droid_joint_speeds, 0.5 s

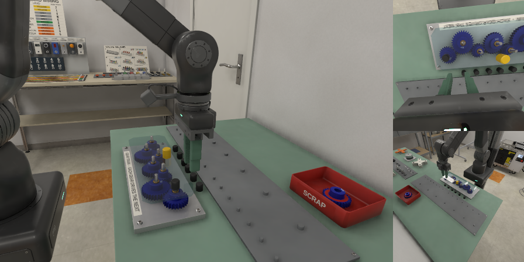R joints 7 29 99 0 53 -7, 465 -118 78, 0 0 -100, 1 100 0, 29. Torso joints 391. Base. Camera 310 -550 323, 33 87 -35, 94 -34 3

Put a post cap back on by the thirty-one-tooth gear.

[-0.08, 0.22, -0.03, 0.00, -0.19, 0.08, 0.74, 0.000, 0.000, 0.000, 0.000]
